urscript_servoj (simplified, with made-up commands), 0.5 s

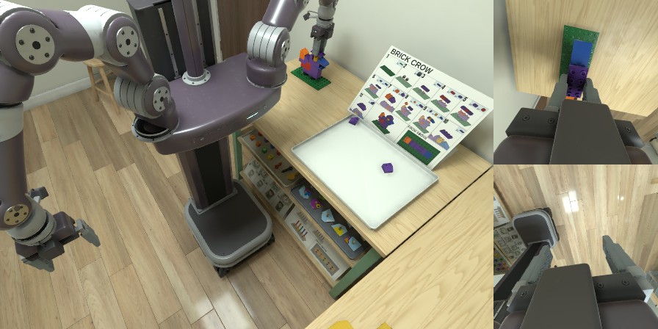R joints 60 11 42 93 0 34 -60, 237 -498 237, 0 0 -100, 0 -100 0, 94. L joints 115 54 21 58 0 47 -110, -158 653 154, 0 0 -100, 9 -100 0, 31. Torso joints 796. Base. Camera 654 -273 866, -51 32 -80, 55 83 -2
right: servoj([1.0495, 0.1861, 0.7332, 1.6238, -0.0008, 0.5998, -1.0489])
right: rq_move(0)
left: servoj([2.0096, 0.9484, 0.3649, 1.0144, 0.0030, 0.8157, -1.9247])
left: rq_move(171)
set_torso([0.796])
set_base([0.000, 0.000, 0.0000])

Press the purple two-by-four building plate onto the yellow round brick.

left: servoj([2.0064, 0.9463, 0.3689, 1.0189, 0.0030, 0.8096, -1.9215])
left: rq_move(255)
set_base([0.000, 0.000, -0.0001])
